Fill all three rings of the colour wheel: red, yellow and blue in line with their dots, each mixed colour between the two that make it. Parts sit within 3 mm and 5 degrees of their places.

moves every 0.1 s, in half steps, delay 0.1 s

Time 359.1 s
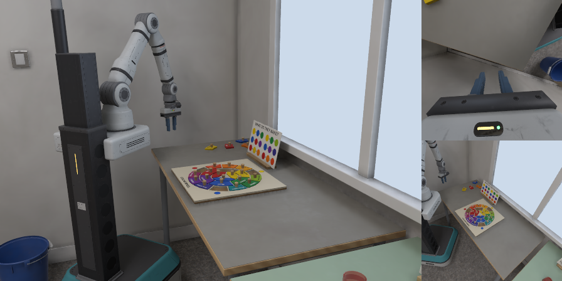C515 R443619757500600500425500434029e423477724

R626520458500512500500
R628522458500512500500
R628522458500512498500
R622522461498510498500
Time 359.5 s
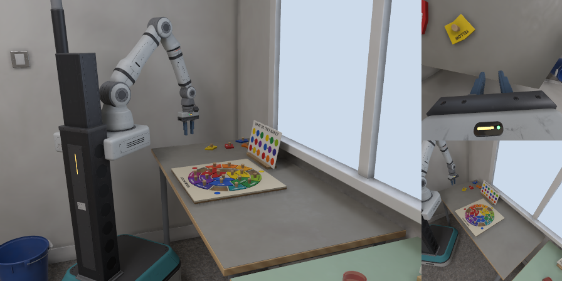C515 R469624748499600501420500440029e440483719

R611520464498508498500
R583516473
R556512483500502500500
R530510491
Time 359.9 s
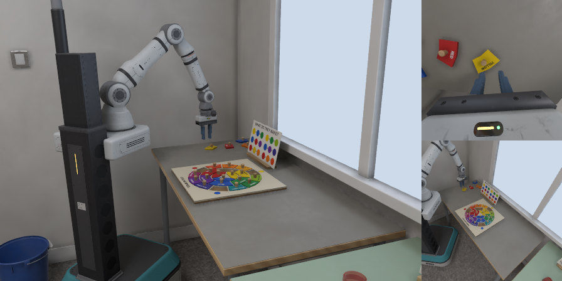C515 R492628741500600500416500445029e453491714

R517508495
R509506497
hold
hold
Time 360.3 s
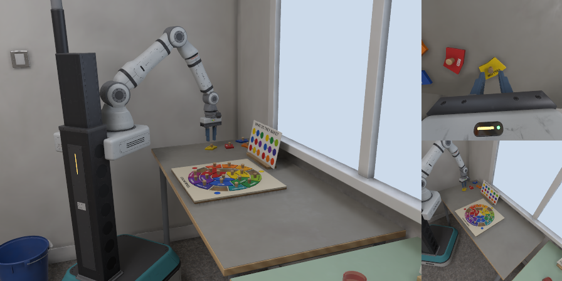C515 R497630740499600500416500445029e456493713

hold
hold
R500508500
R502520500
R502532498
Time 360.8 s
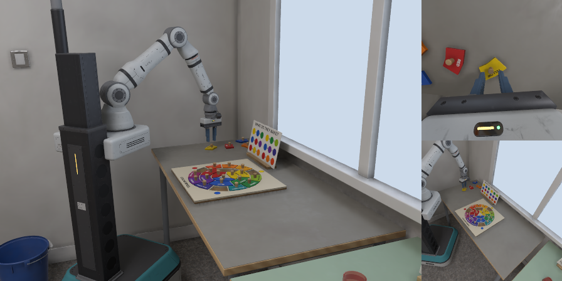C515 R497631740500600500416500445029e456494713

R502538498
R500530500
R500520500
R500508500500500498500
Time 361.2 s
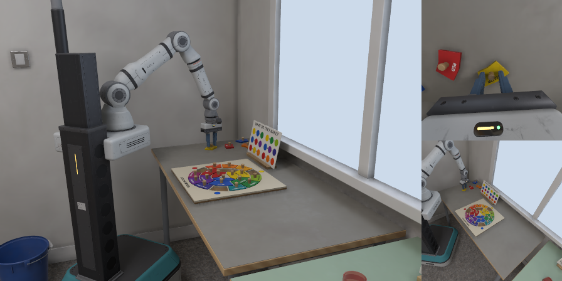C515 R497638740500600500416500445029e460499715

hold
hold
R500500500500500500470
hold
hold
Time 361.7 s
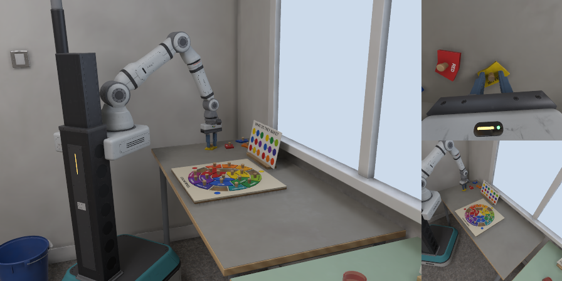C515 R497639740500600500416500445029e460499715

hold
hold
hold
hold
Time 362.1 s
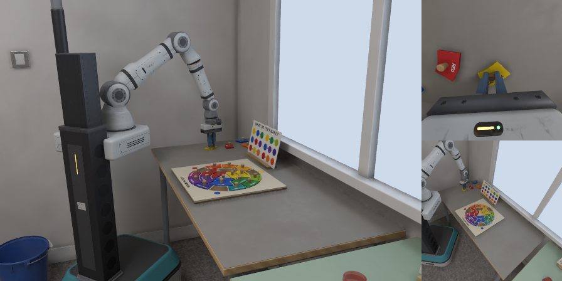C515 R497639740500600500416500445013e460499715

hold
R500480498
R503460492
R514442466500504500500
R525440433500510500500
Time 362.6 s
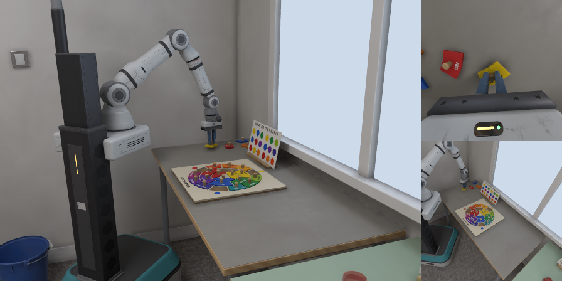C515 R498633739500600500416500446013e458496714

R540456403500528500500
R547478384500546500500
R551494377500566502500
R551498375498580500500
